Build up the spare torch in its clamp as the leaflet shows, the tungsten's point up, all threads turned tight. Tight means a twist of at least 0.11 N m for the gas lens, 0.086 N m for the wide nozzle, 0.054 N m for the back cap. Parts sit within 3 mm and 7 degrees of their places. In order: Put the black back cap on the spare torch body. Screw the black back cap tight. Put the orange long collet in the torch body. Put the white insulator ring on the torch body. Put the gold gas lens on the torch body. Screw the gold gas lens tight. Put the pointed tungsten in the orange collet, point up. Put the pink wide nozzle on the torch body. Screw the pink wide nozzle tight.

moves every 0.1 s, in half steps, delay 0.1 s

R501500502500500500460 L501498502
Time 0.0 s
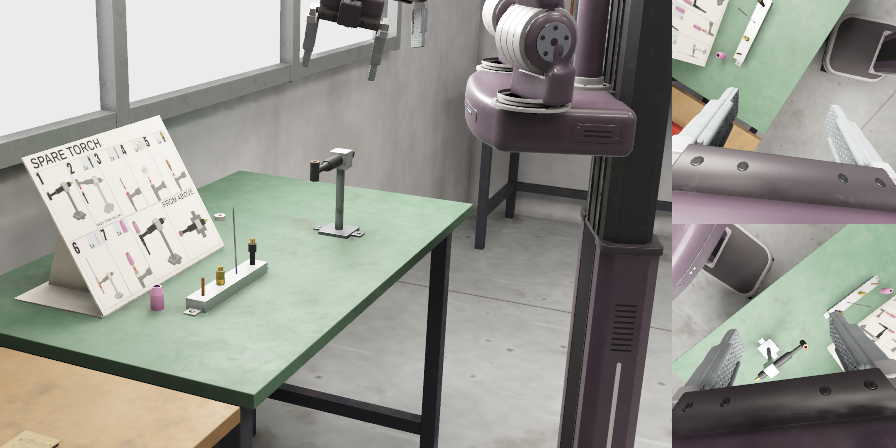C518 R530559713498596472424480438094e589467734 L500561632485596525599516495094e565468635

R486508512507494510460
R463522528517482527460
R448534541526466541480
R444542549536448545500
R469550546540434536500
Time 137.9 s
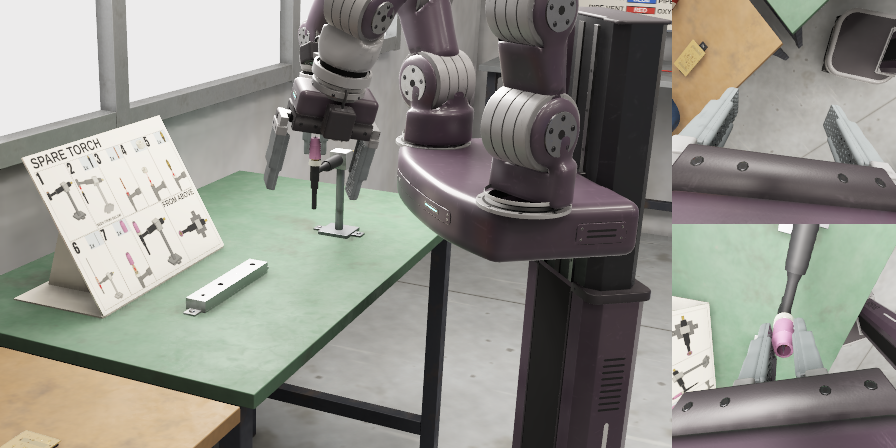C518 R491617728499600501599501487023e517504694 L492583535479596519595516525094e552490558

R502500499500610500500
R502500499500608500500
R502500499500608500500
R502500499498608501500
R502500499498608501500
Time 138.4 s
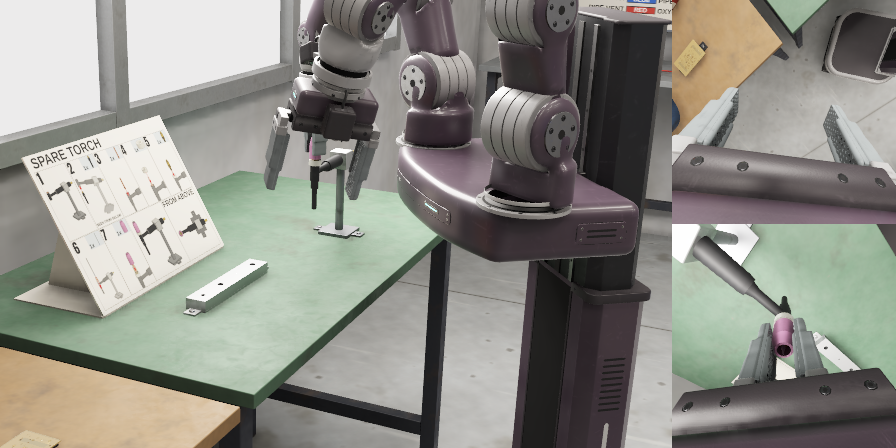C518 R491617728500600501538501408023e517504694 L492583535479596519595516525094e552490558

R502500499500608500500
R502500499500606500500
R502500499498608501500
R502500499498608501500
R502500499500608500500
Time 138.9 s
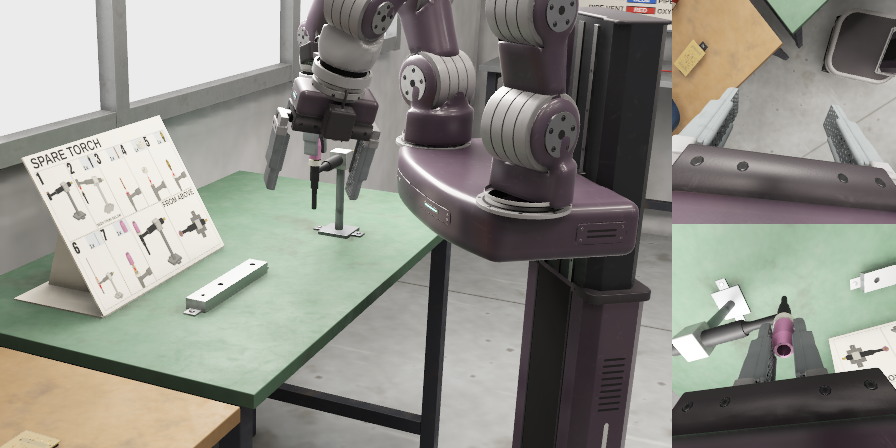C518 R491617728500600501439500420023e517504694 L492583535479596519595516525094e552490558

R502500499500608500500
R502500499498608501500
R502500499498608501500
R502500499500606500500
R502500499500606500500
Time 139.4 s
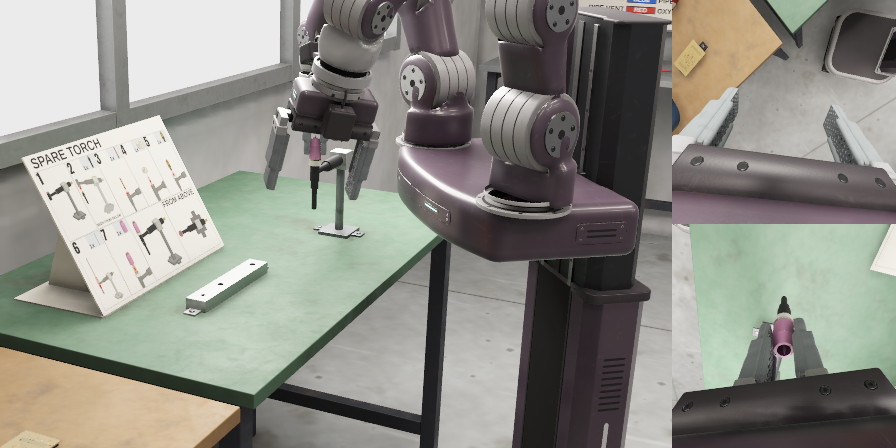C518 R491617728500600500400500502023e517505694 L492583535479596519595516525094e552490558

R502498499500608500500
R502498499500608500500
R502498499500608500500
R502498499500608500500
R502498499500606500500
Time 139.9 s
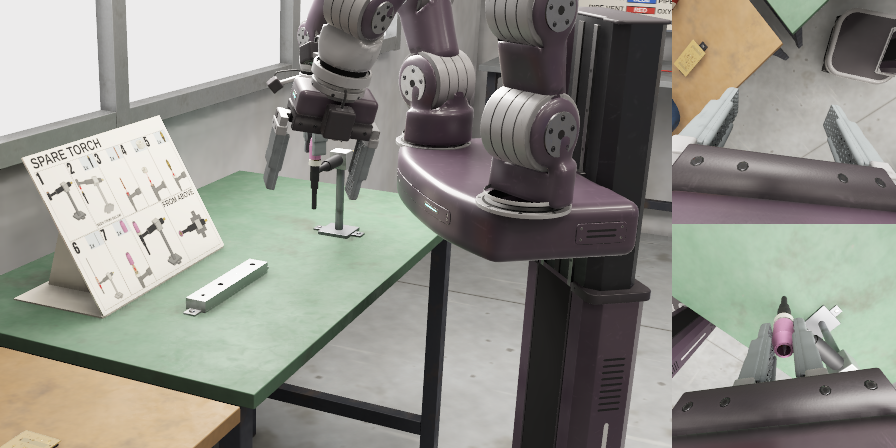C518 R491617728500600500461500592023e517505694 L492583535479596519595516525094e552490558

R502498499500608500500
R502498499500608500500
R502498499500598500500
R502498499500560500500
R502498499500520500500
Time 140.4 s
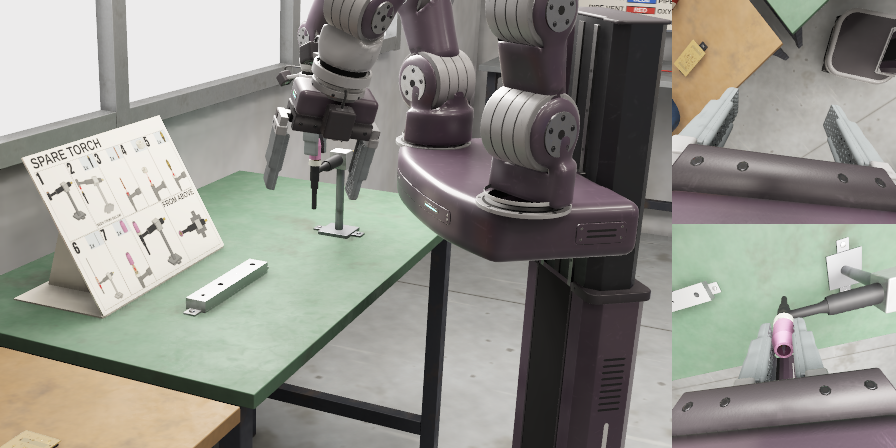C518 R491617728499600500557500582023e517505694 L492583535479596519595516525094e552490558

R502498499500504500500
hold
hold
R502498499500482500511
R502498499500460500500
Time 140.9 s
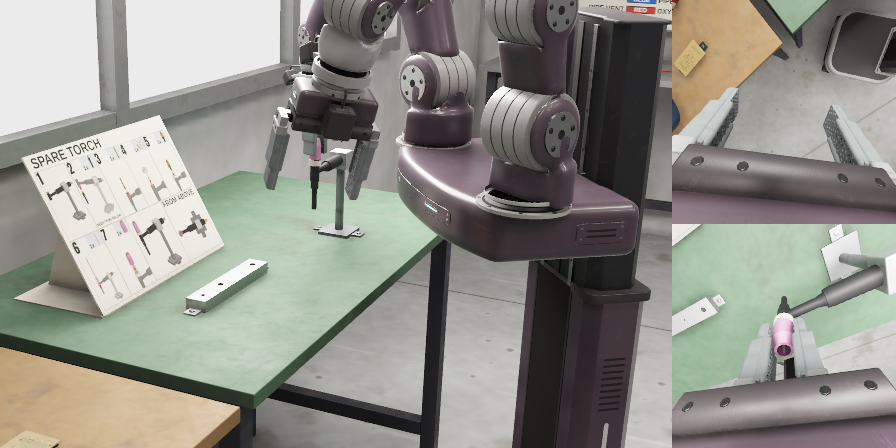C518 R491617728499600500564500577023e517505694 L492583535479596519595516525094e552490558

R502498499500428500500
R502498499500398500500
R502498499501388502500
R502498499501386502500
R502498499500384500500
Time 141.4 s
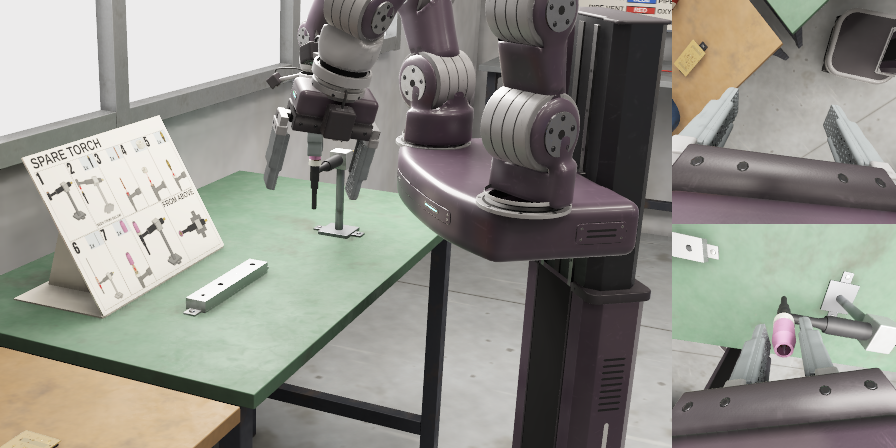C518 R491617728499600500505500600034e517505694 L492583535479596519595516525094e552490558

R500498500500384500500
R500498500500384500500
R502498499500384500500
R502498499500384500500
R502498499502386499500
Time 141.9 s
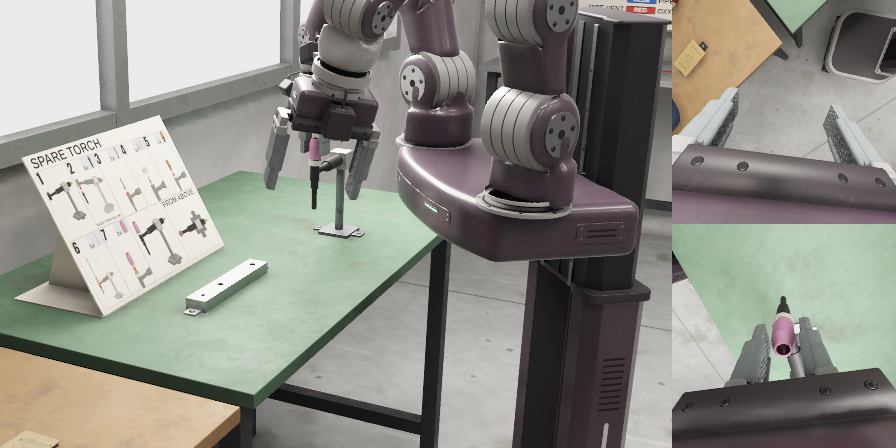C518 R491617728499600500408499539034e517505694 L492583535479596519595516525094e552490558

R502498499502386499500
R502498499500384500500e496496505 Le501500502
R502500499500384500500
R502500499500384500500
R502498499500384500500
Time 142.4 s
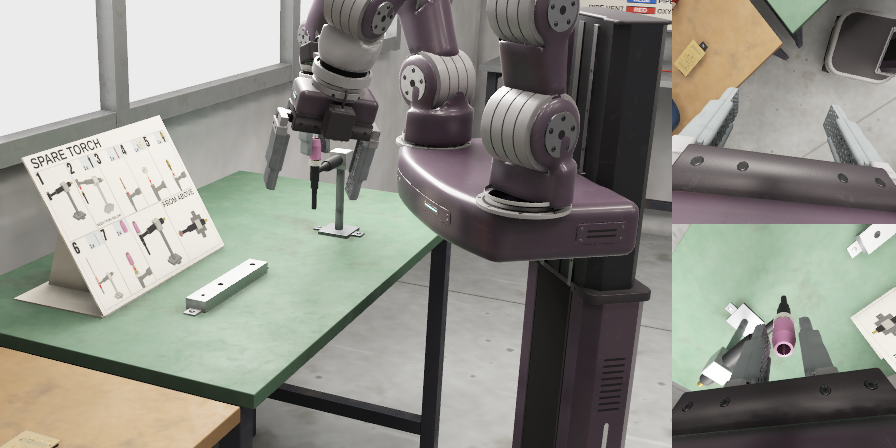C518 R491617728499600501425500434034e516504694 L492583535479596519595516525094e552490558

R502496499500386500500
R502498499500386500500
R502498499500384500500
R502498499500384500500
R502498499503384501500
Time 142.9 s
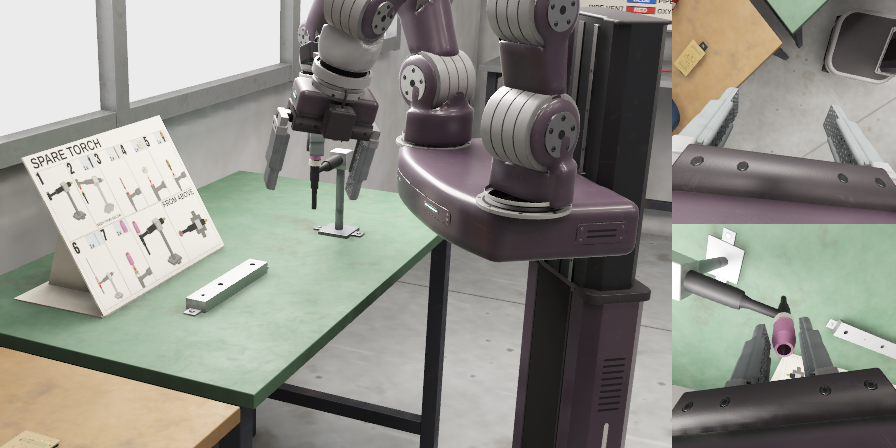C518 R491617728499600500526500403034e517504694 L492583535479596519595516525094e552490558

R502498499501386502500
R502498499500386500500
R502498499500384500500
R502498499500392500500
R502498499500434500500
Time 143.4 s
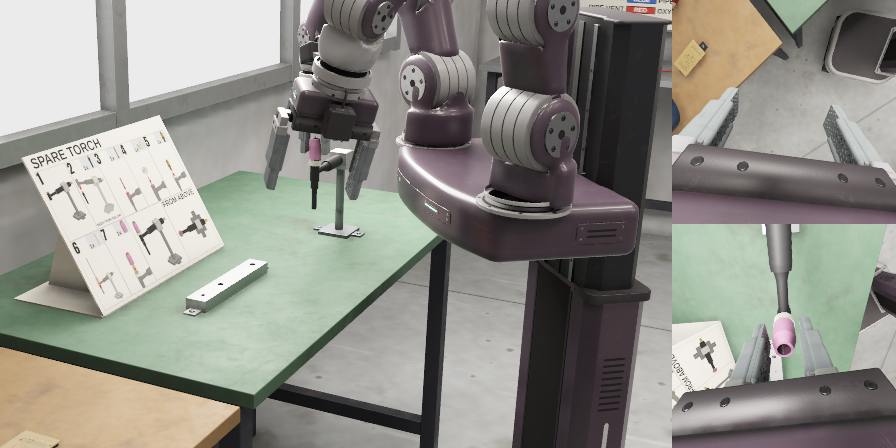C518 R491617728499600500598501481034e517504694 L492583535479596519595516525094e552490558

hold
R502500499501498502500
hold
R502498499
R502498499500504500484
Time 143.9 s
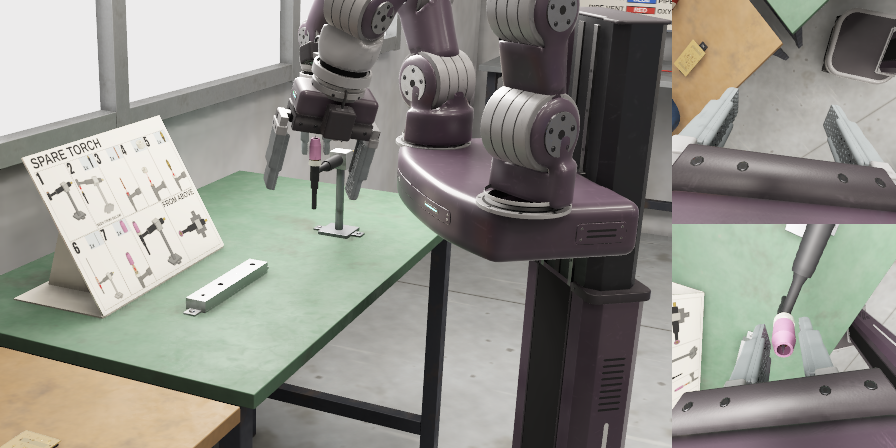C518 R491617728499600500599501511034e517504694 L492583535479596519595516525094e552490558

R502498499500518500500
R502498499500538500500
R502498499500572500500
R502498499500600500500
R502498499500612500500
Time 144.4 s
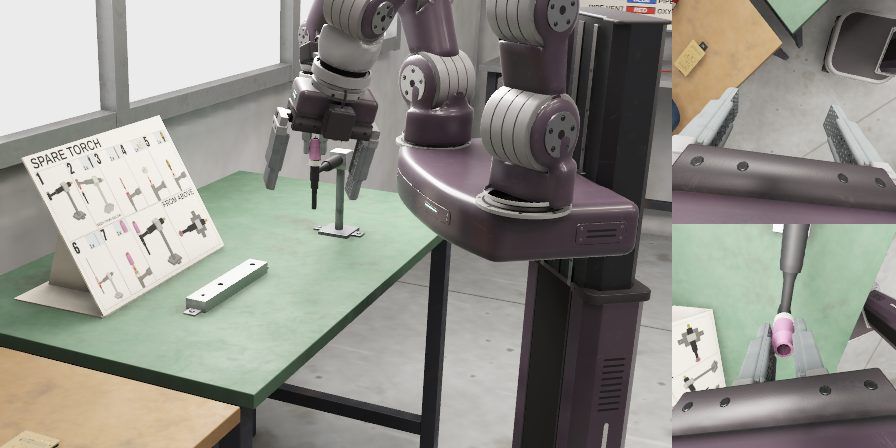C518 R491617728499600500598501478023e517504694 L492583535479596519595516525094e552490558

R502498499500616500500
R502498499500616500500
R502498499500616500500
R502498499498616501500
R502498499498614501500
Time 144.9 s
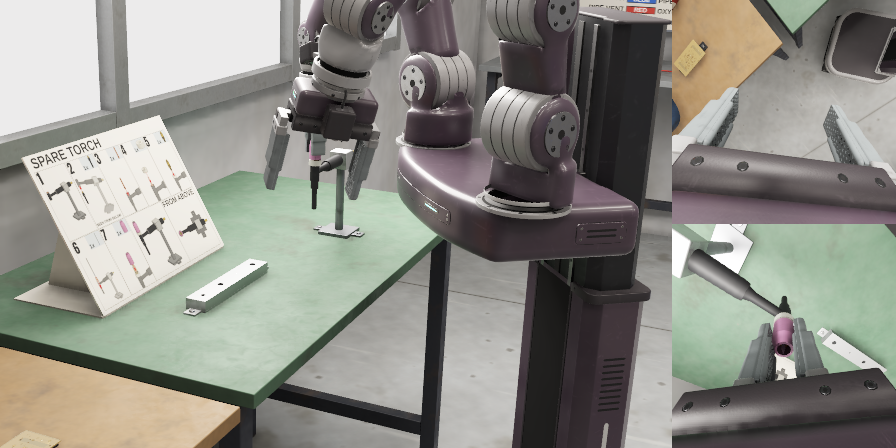C518 R491617728500600501524501403023e517504694 L492583535479596519595516525094e552490558

R502498499500616500500
R502498499500616500500
R502498499498614501500
R502498499498614501500
R502498499500616500500
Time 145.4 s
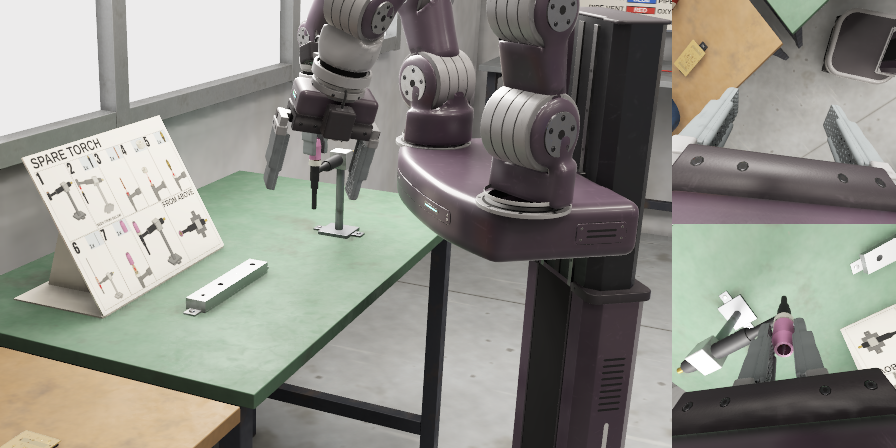C518 R491617728500600501424500435023e517505694 L492583535479596519595516525094e552490558

R502498499500616500500
R502498499498616501500
R502498499500616500500
R502498499500614500500
R502498499501614502500
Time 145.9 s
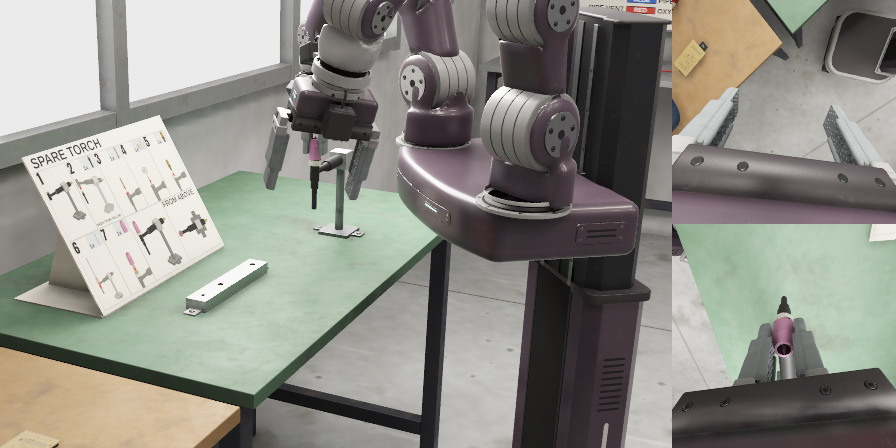C518 R491617728500600500408500540023e517505694 L492583535479596519595516525094e552490558

R502498499500616500500
R502498499500616500500
R502498499500616500500
R502498499500616500500
R502498499500616500500
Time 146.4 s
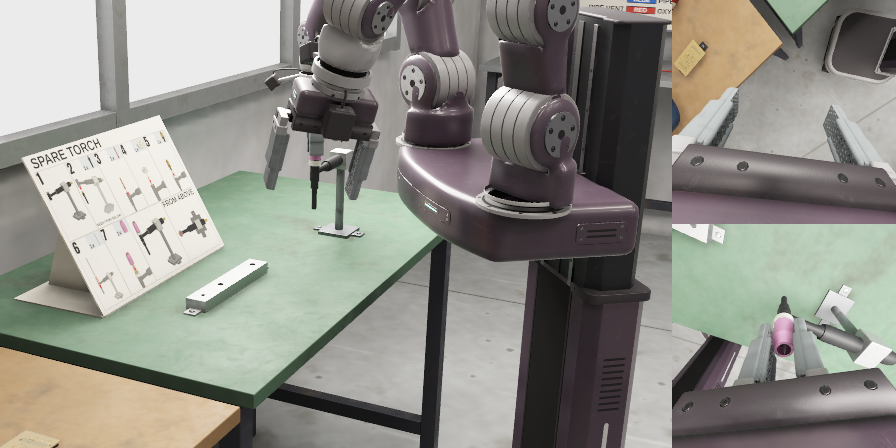C518 R491617728500600500496500600023e517505694 L492583535479596519595516525094e552490558

R502498499500606500500
R502498499500566500500
hold
hold
hold
